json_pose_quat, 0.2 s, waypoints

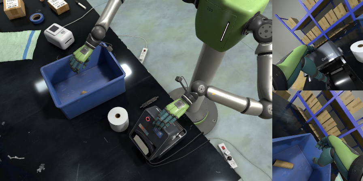R 733 -381 262, 41 -12 -91, 89 26 37, 38, tips 15 20 124, 21 73 125, 4 74 126, -13 74 121, -27 76 109. L 618 141 255, 51 -5 -86, -86 7 -51, 96, tips 15 12 123, 21 -109 123, 4 -106 126, -13 -107 122, -28 -105 102. Camera 985 386 1225, -34 -40 -85, -74 68 -3
{"right": {"position": [0.733, -0.381, 0.262], "rotation": [0.201, 0.603, 0.768, 0.082], "gripper": 0.038, "thumb": [0.015, 0.020, 0.124], "index": [0.021, 0.073, 0.125], "middle": [0.004, 0.074, 0.126], "ring": [-0.013, 0.074, 0.121], "little": [-0.027, 0.076, 0.109]}, "left": {"position": [0.618, 0.141, 0.255], "rotation": [0.176, -0.652, 0.711, -0.196], "gripper": 0.096, "thumb": [0.015, 0.012, 0.123], "index": [0.021, -0.109, 0.123], "middle": [0.004, -0.106, 0.126], "ring": [-0.013, -0.107, 0.122], "little": [-0.028, -0.105, 0.102]}}

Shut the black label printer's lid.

{"right": {"position": [0.708, -0.375, 0.281], "rotation": [0.200, 0.603, 0.768, 0.082], "thumb": [0.015, 0.019, 0.124], "middle": [0.004, 0.073, 0.125]}, "left": {"position": [0.583, 0.144, 0.224], "rotation": [0.218, -0.639, 0.697, -0.242], "index": [0.020, -0.103, 0.125], "little": [-0.028, -0.104, 0.102]}}
